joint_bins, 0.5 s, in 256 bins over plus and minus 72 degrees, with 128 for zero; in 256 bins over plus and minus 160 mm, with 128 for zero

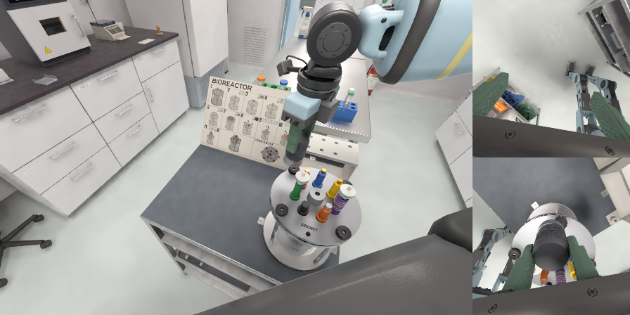R joints 142 50 -113 113 110 -85 30, 435 -245 330, 0 0 -100, 47 -88 0, 43. L joints 129 87 -79 126 -70 114 -136, 308 411 385, 0 0 -100, 0 -100 0, 110. Torso joints 460. Base. Head -16 46. Camera 158 -22 618, 67 -19 -72, -27 -96 0

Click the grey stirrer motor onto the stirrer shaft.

142 148 130 154 134 118 136 69 128 128 128 128 128 128 128 255 127 128 128 128 128 128
